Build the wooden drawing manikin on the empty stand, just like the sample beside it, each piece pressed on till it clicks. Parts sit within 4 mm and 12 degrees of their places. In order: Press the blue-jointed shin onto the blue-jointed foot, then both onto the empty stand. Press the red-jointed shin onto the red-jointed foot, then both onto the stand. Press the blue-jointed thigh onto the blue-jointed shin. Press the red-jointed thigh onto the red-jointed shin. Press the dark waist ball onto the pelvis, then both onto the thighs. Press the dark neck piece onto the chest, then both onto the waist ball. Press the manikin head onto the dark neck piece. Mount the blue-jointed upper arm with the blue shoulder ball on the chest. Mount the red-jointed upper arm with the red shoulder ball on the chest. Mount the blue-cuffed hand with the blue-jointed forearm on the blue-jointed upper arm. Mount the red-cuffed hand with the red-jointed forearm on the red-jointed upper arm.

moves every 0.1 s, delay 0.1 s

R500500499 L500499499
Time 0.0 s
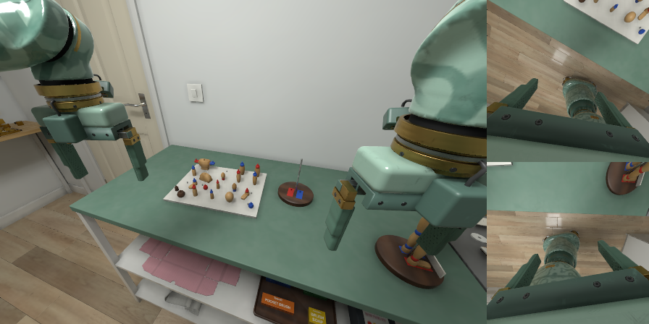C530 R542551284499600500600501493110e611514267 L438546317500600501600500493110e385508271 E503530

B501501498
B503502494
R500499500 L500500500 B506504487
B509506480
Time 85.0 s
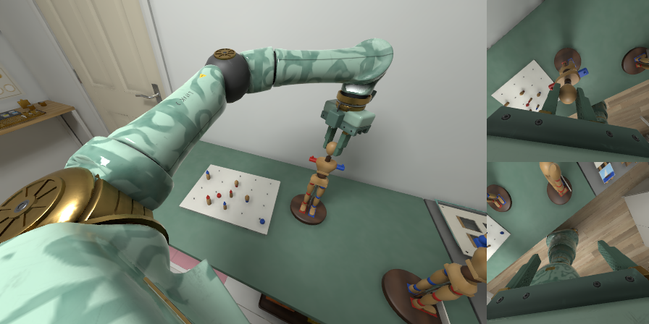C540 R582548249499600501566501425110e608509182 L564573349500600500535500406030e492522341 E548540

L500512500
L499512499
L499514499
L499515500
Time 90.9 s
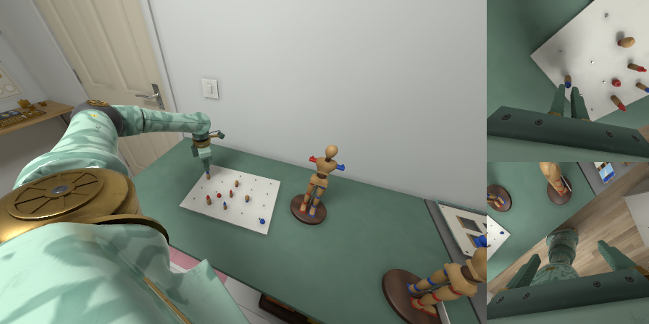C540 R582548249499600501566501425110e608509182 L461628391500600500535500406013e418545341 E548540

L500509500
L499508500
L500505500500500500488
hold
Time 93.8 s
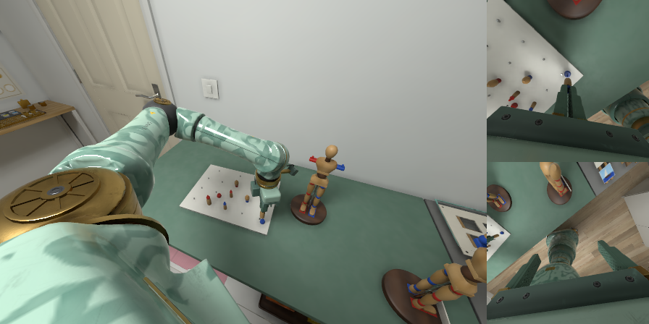C540 R582548249499600501566501425110e608509182 L517621334500600500516500401005e449548351 E548540

L501503500
L500502500
L500501500
hold
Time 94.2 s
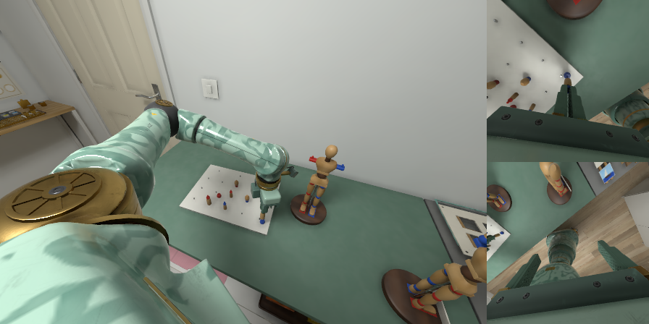C540 R582548249499600501566501425110e608509182 L517623334500600500516500401005e450549351 E548540

hold
L500504501
L500508502
L501510501
L502509501
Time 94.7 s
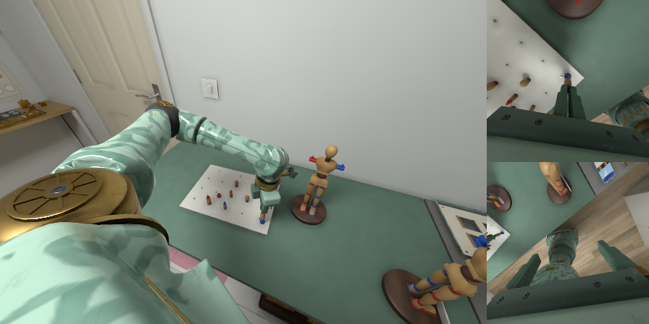C540 R582548249499600501566501425110e608509182 L517624334500600500516500401005e450550351 E548540

L501510500
L500511500
L499512499
L498514499
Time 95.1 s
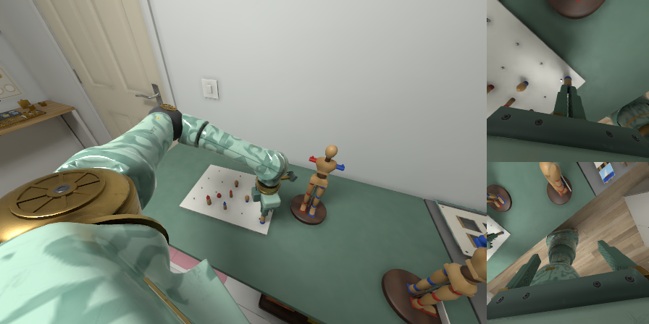C540 R582548249499600501566501425110e608509182 L518628335500600500516500401005e451552351 E548540

L498515500
L498512500
L498500500
L498485500
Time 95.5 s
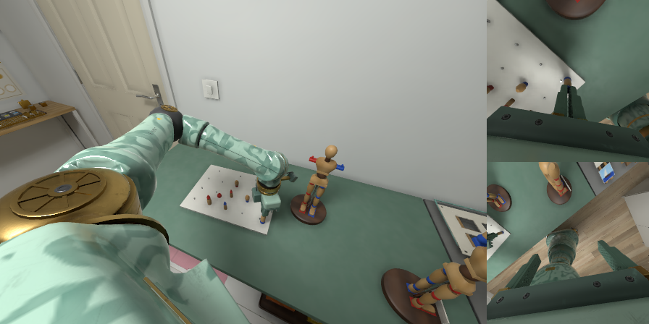C540 R583548249499600501566501425110e609509183 L519629335501600501516501401005e452552352 E548540

L502466500
L507452499e504476502
L519449497e516473503
L532451496
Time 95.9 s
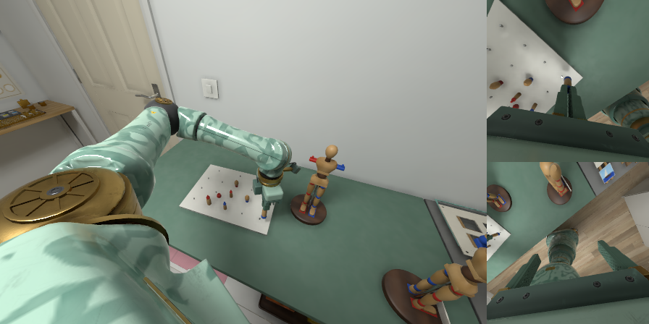C540 R582548249499600501566501425110e608509182 L519617334500600500516500401005e451547351 E548540

L541453496
L544455495
L545455494
L544456494
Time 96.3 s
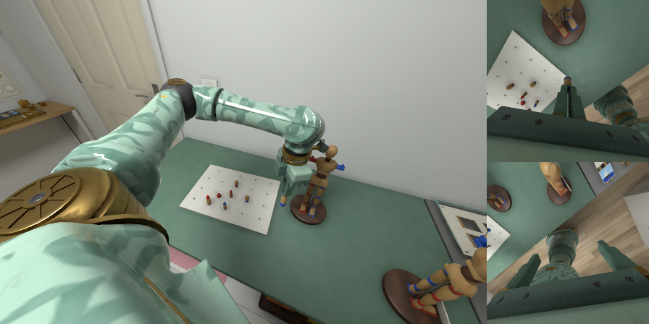C540 R582548249499600501566501425110e608508182 L534597333500600500516500401005e465536351 E548540

L545457495
L545457497
L544456504
L540457513
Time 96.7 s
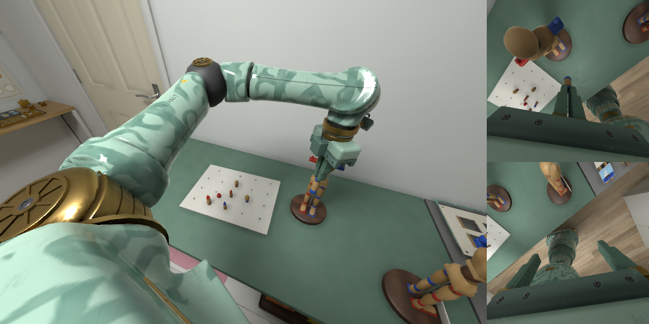C540 R582548249500600501566501425110e608508182 L553579330499600500516500401005e483525346 E548540

L535460524
L529466530
L522477528
L516489521
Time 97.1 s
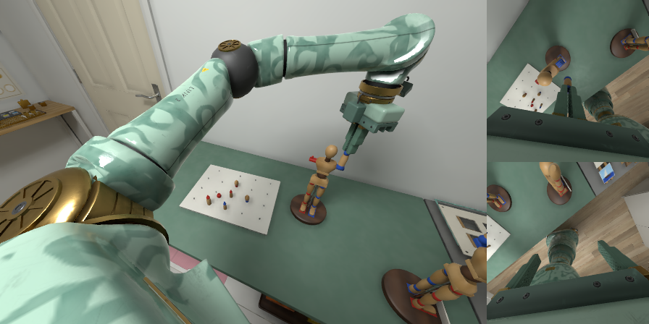C540 R582548249500600501566501425110e608509182 L567564337499600500516500401005e497518337 E548540

L509500513
L503508506
L500509502
L500507500
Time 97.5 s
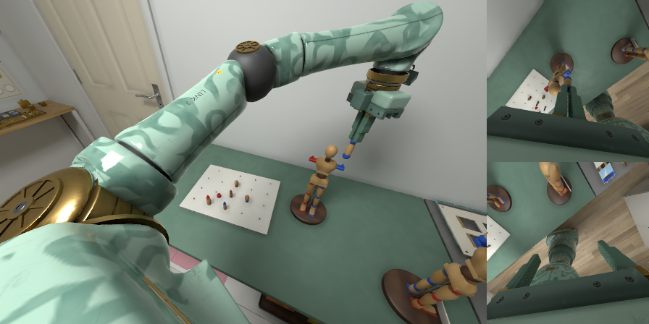C540 R582548249499600501566501425110e608509182 L573560344499600500516500401005e503519333 E548540

L501504500
hold
hold
hold
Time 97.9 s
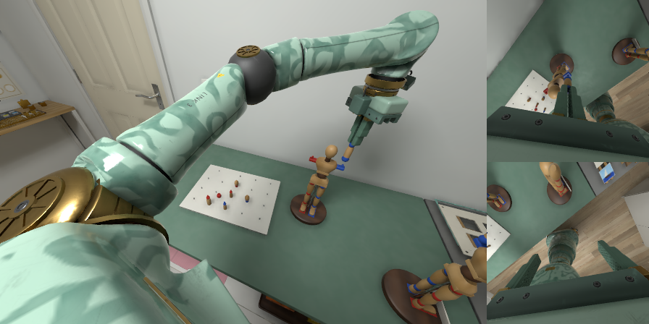C540 R582548249499600501566501425110e608509182 L573563344500600500516500401005e503520334 E548540

L500505499
L500509498
L501510499
L502508500
L501510500
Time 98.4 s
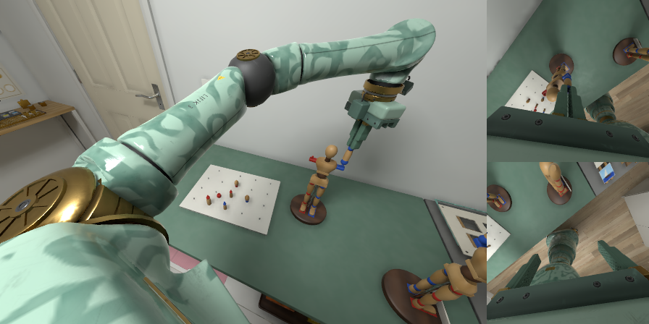C540 R582548249499600501566501425110e608509182 L574566344500600500516500401005e503522334 E548540

L499512500
L499513500
L499513500
L499513500
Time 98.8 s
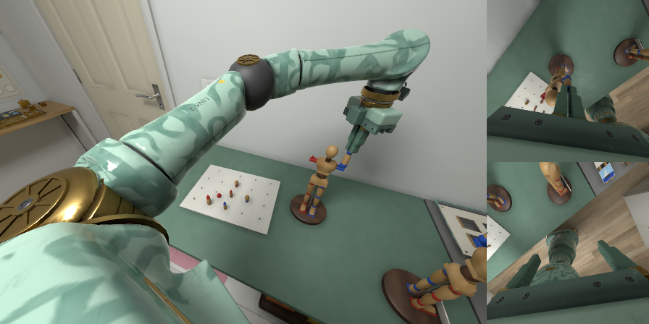C540 R582548249499600501566501425110e608509182 L574569344500600500516500401005e503524335 E548540

L499511501
L499504502
L499497502
L499496501
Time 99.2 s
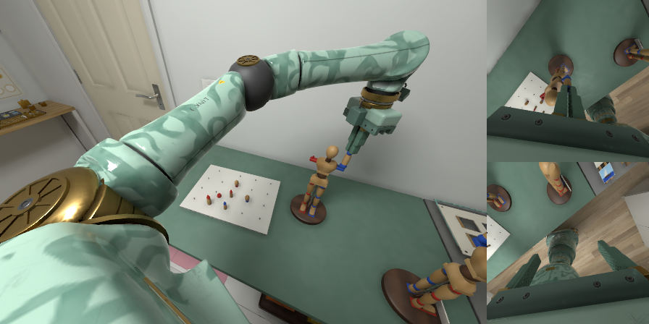C540 R582548249499600501566501425110e608509182 L574569344500600500516500401005e503524335 E548540

hold
hold
L500497499
L500497499500501500510
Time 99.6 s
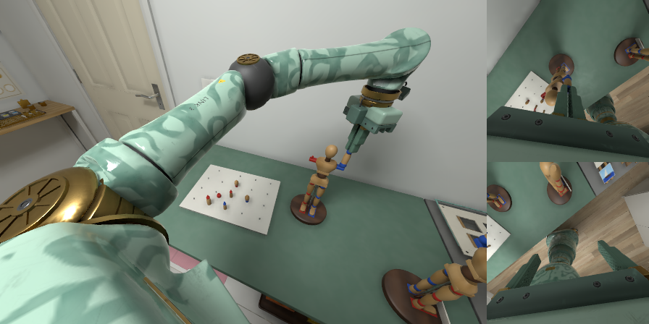C540 R582548249499600501566501425110e608508182 L574569344500600500516500401005e503524335 E548540

L500497499500501500508
L500497499500500499500
hold
L499499500
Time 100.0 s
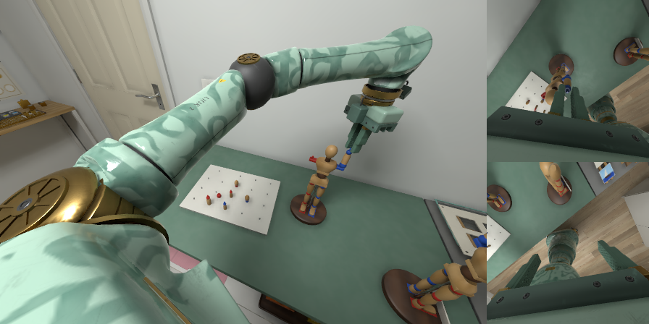C540 R582548249499600501566501425110e608509182 L574568344500600500515500401013e503523335 E548540

L499495500
L498489499
L492486494
L482487488
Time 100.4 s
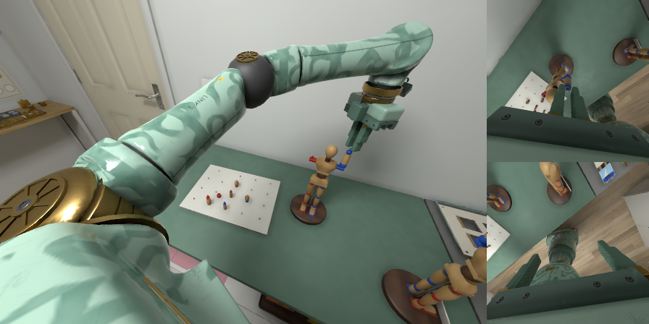C540 R582548249499600501566501425110e608509182 L574566344500600500515500401013e503522335 E548540

L468501480
L455516476
L447527483
L444530495499500501500
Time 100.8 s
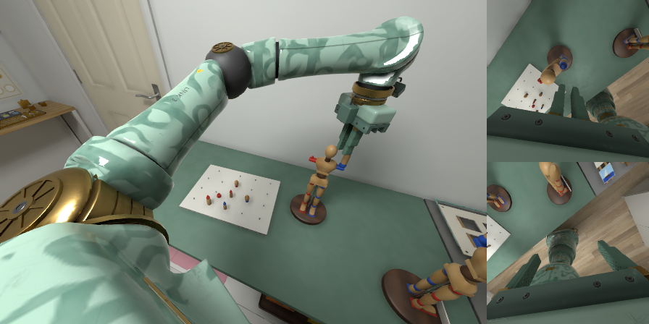C540 R582548249499600501566501425110e608509182 L564565338501600501515501401013e490520342 E548540

L443532505
L443532510
L442533512
L443532512
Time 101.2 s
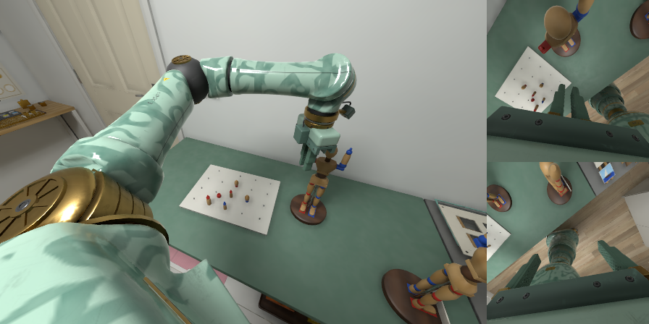C540 R582548249499600501566501425110e608509182 L539579338501600501515501401013e468527350 E548540

L443533512
L444532513
L444532513
L443532512
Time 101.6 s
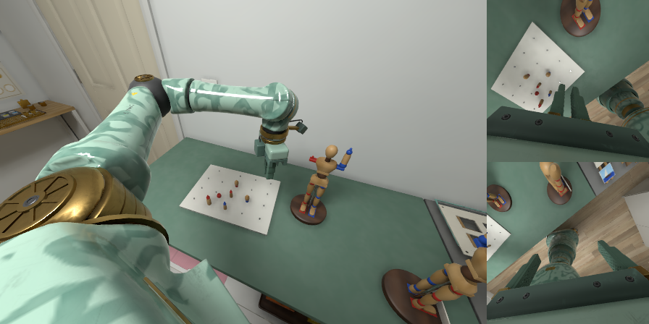C540 R582548249499600501566501425110e608509182 L516593344501600500515500401013e444536350 E548540

L444531512
L444531512
L444532513
L444532512
